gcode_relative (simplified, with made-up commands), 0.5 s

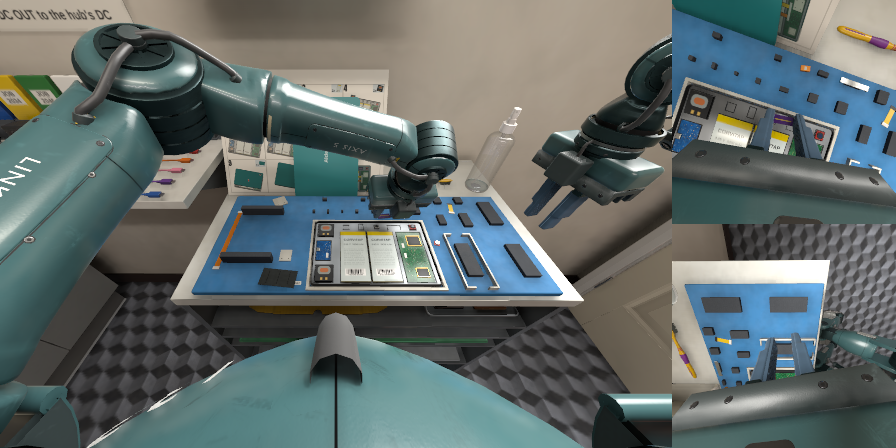R 382 -345 132, 1 -1 -100, -98 -22 -1, 21. L 470 -107 59, 43 7 -90, 10 -99 -3, 27. Base. Head 0 46. Camera 110 0 391, 70 0 -72, 0 -100 0

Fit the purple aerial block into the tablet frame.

T2 G91 G1 X-7.0 Y-18.8 Z-13.6 A-0.4 B-3.3 C-4.3 S19.0
